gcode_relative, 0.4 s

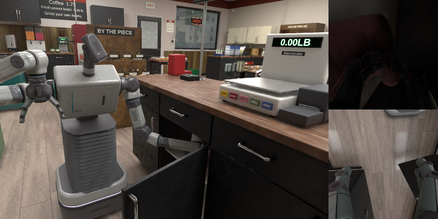R 489 -252 879, 0 0 -100, 0 100 0, 126, tips 0 -75 146, 12 74 147, -12 74 147. L 499 817 480, 12 86 -50, 7 49 87, 0, tips 0 12 146, 12 -5 145, -12 -4 145. Camera 1464 -238 1185, -82 49 -30, 50 86 3

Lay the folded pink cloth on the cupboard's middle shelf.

T2 G91 G1 X0.4 Y1.3 Z-7.5 A-2.6 B0.4 C-0.1 S0.0
